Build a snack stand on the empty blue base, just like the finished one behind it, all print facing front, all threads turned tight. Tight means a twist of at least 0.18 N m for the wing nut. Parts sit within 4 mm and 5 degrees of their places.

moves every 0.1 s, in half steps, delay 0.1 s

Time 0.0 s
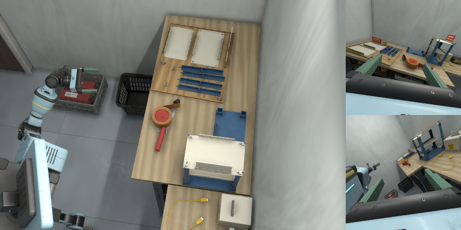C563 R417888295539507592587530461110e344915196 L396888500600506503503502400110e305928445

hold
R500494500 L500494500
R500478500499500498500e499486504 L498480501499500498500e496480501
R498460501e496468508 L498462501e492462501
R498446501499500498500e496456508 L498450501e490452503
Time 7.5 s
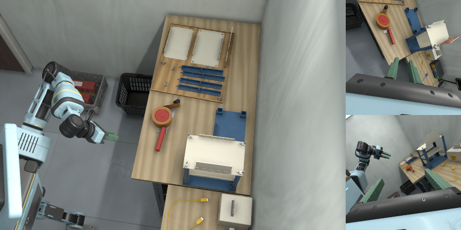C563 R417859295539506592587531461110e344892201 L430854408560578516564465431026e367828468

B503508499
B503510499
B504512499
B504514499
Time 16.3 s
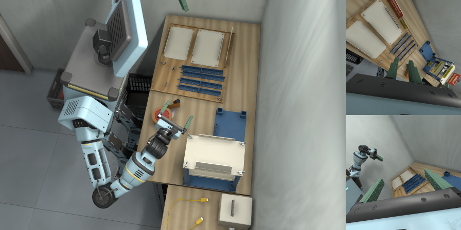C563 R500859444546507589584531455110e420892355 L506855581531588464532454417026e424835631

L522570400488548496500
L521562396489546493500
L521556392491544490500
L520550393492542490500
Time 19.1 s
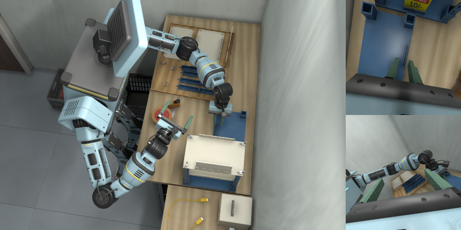C563 R500859444546506589584531455110e420892355 L547928460495594467401500516026e507879542

L500512506499498503500
L496526512
L494534515
L496536512500498500500
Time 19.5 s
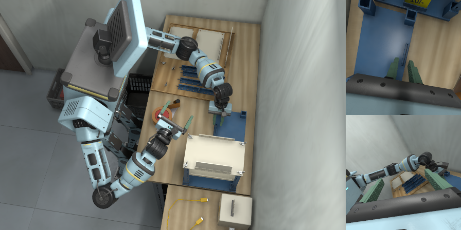C563 R500859444546506589584531455110e420892355 L547932461494594466401499515026e507880543

L498536507
L499536503
L498532501
L500526500
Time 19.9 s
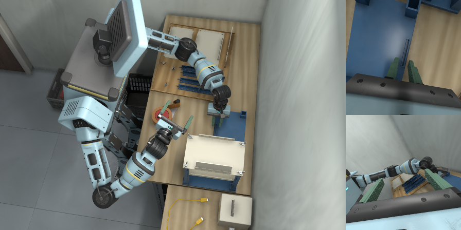C563 R500859444546506589584531455110e420892355 L546940463495594466401499515026e506884544

L500516500
hold
L500502500500500500474
hold
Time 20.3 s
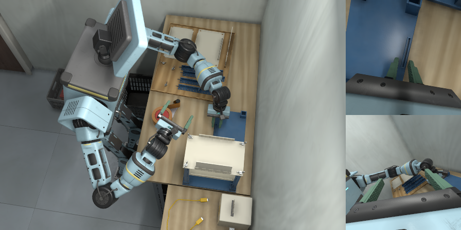C563 R500859444546506589584531455110e420892355 L546942463495594466401500514026e505885544

hold
hold
hold
hold
L495502504
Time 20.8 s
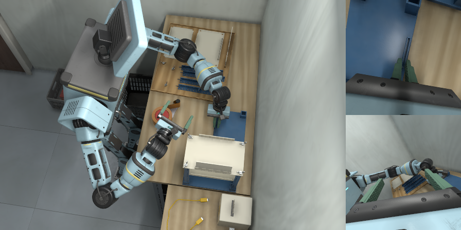C563 R500859444546506589584531455110e420892355 L546942463494594466401499515010e505885544

L489502510
L480502517
L470502523
L464502526
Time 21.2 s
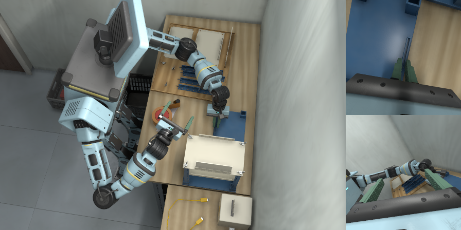C563 R501860443546506589584531455110e420892355 L546942463496593465401501515010e505886547

L461502528
L458504526
L460502519
L467502515
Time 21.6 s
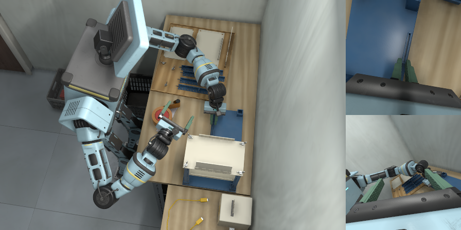C563 R501860443546506589584531455110e420892355 L542942468497594465401502512010e505887553

L473502507502504506514
L477502506
L482502504
hold
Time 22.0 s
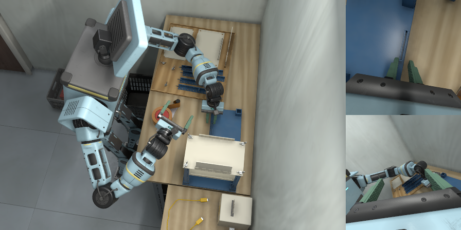C563 R500859444546506589584531455110e420892355 L539942469496594465401501513026e504887555

hold
hold
hold
L494488500
L494472500501500502500
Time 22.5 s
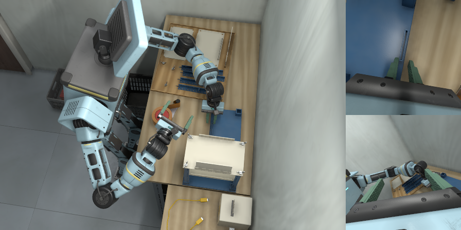C563 R500859444546506589584531455110e420892355 L539942469495594466401500513026e504887555

L494452502500492500500
L498442507500482500500
L506452513500468500500
L511464513501456502500
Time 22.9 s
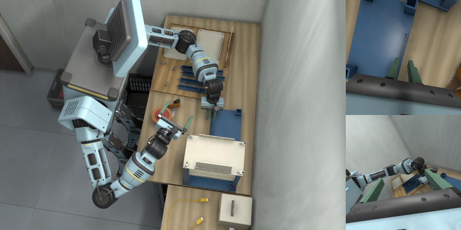C563 R500859444546506589584530455110e420892355 L539932470499594465400500504024e505884557

L512476517501448502500
L510484518498446501500
L511490520498444501500
L511492520500444500522
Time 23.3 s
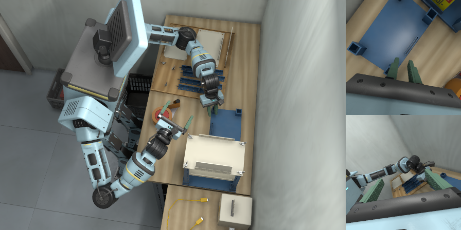C563 R500859444546506589584531455110e420892355 L541928474511594467406499466024e505883562

L511496520500444500500
L511498522500444500500
L509500522500444500500
L509502520500444500500
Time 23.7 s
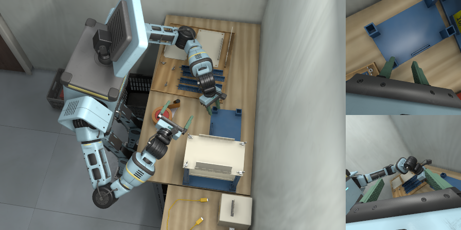C563 R500859444546506589584531455110e420892355 L544927478524594475429500430046e505883564

L509508522501444502500
L509510522501446502500
L507514523500448500500
L506518519500450500500
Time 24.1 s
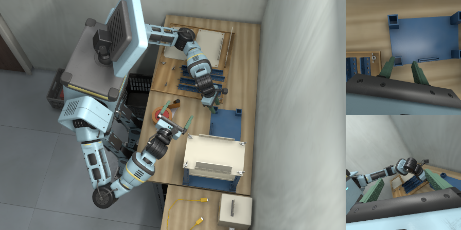C563 R500859444546506589584531455110e420892355 L546928483532594487463500407046e504885562

L505520515500460500500
L503518510500474500500
L502510506500488500500
L501502502500496500500
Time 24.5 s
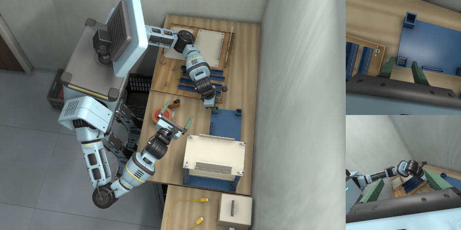C563 R500859444546506589584531455110e420892355 L546932486534594496488500401046e503888561

hold
hold
hold
L500512500
L498526501500498500500
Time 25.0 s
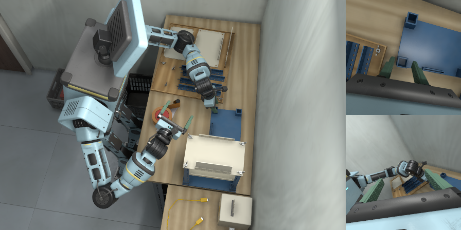C563 R500859444546506589584531455110e420892355 L546932486534594496488500401046e503888560

L498534501
L500534500
L500532500
L500526500
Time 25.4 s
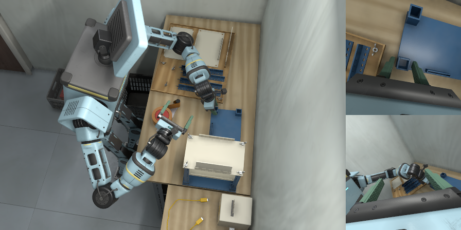C563 R500859444546506589584531455110e420892355 L546939486534594496489500401046e502891560

L500514500
hold
hold
L498500501500500500460
L498500501500500500460
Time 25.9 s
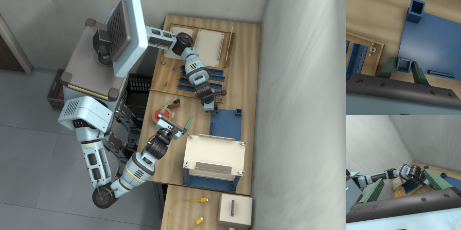C563 R500859444546506589584531455110e420892355 L546942486534594496489500401046e501893560

L500500500500500500460
L502500499500500500469
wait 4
L499500504
L499500511
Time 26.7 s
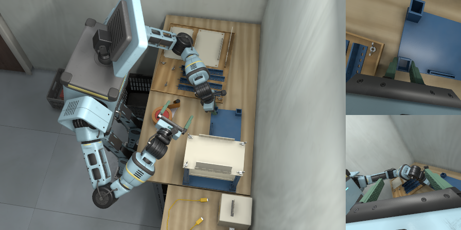C563 R500859444546506589584531455110e420892355 L546942486534594497489500401031e501893560

L497500516
L495500523
L493500530
L492500534
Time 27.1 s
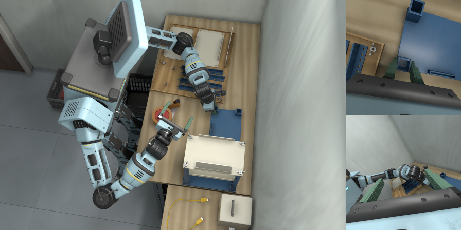C563 R501860443546506589584531455110e420892355 L546942486534594496489500401031e501893561

L492500534
L494500533
hold
L497498524
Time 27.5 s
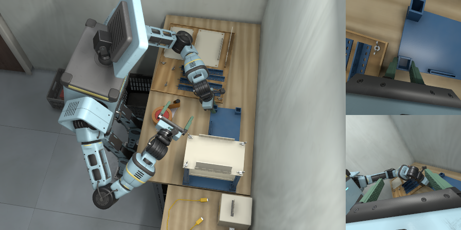C563 R501859443546506589584531455110e420892355 L545942489534594496487500401031e500893564

hold
hold
hold
hold
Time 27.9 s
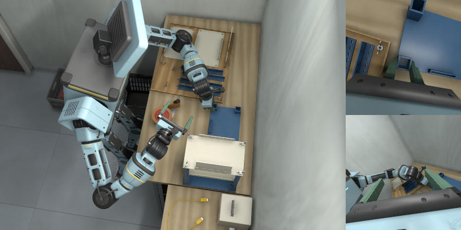C563 R500859443546506589584531455110e420892355 L544942491534594496487500401031e500893566

L501498508
L501498502500496500513
hold
hold
hold
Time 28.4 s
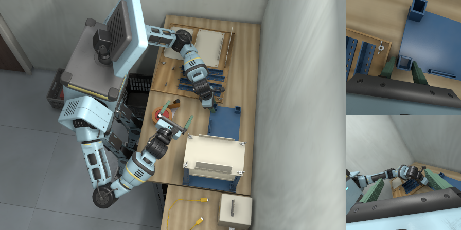C563 R500859444546507589584531455110e420892355 L544942491534594496488500401044e500893565

hold
hold
hold
L500486500
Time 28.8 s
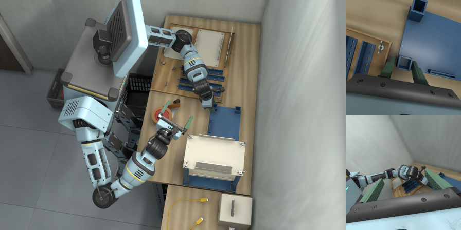C563 R500859444546506589584531455110e420892355 L544942491534594496489500401044e500893565

L501468502
L504448511500506500500e512470517
L508440525500516500500
L517446551500532500500
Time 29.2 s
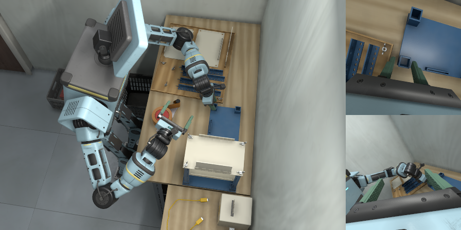C563 R500859443546506589584531455110e420892355 L545934492534594495486500401044e501890567

L524456572500544500500
L527466588500552500500
L528476592500556500500
L529484594502558499500
